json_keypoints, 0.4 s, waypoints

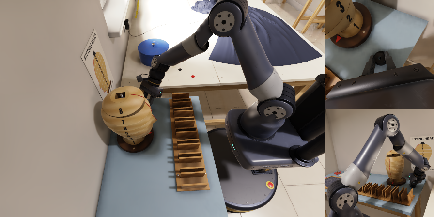R 577 -149 3, 40 41 -82, 71 -70 -1, 30. Base. Camera 489 367 627, 0 -62 -79, -100 4 -3
{"arm": {"points": [528.9, -197.9, 101.5, 558.9, -131.2, 3.2, 594.3, -166.3, 2.8]}, "base": [0.0, 0.0, 0.000]}

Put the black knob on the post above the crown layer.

{"arm": {"points": [528.1, -196.9, 111.6, 561.7, -133.8, 13.2, 589.9, -161.7, 13.0]}}
